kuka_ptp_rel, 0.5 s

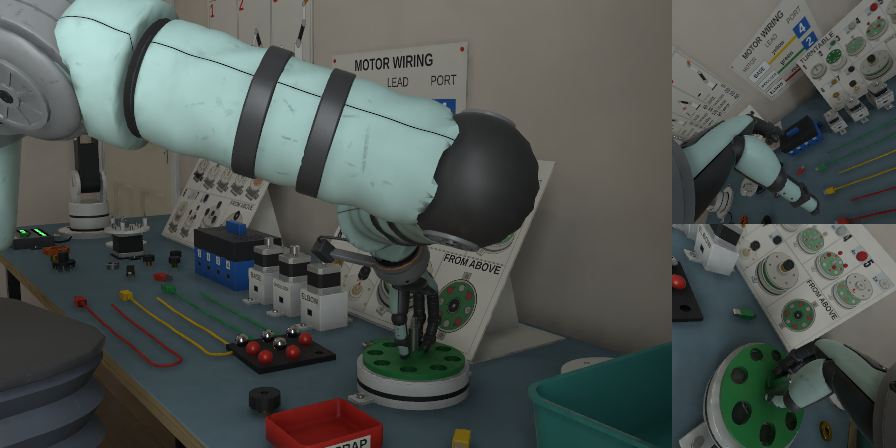R joints 48 65 -58 111 55 -70 83, 511 -247 54, 0 0 -100, 100 5 0, 20, tips 14 22 105, 20 53 105, 6 54 105. L joints 79 90 -43 118 113 -99 81, 479 292 365, -1 0 -100, -100 0 1, 81, tips 13 10 103, 18 -89 104, 3 -90 105. Torso joints 241. Base. Camera -202 -724 339, 76 64 -16, 64 -76 0

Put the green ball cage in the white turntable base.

R: PTP_REL {A1 0.02, A2 0.05, A3 0.02, A4 0.06, A5 0.05, A6 -0.04, A7 0.02}
R: GRIP(31.9)
R: SET_thumb({thumb_x -0.3, thumb_y -9.1, thumb_z 0.9})
R: SET_index({index_x 0.3, index_y 9.1, index_z 0.7})
R: SET_middle({middle_x 0.0, middle_y 8.7, middle_z 0.7})
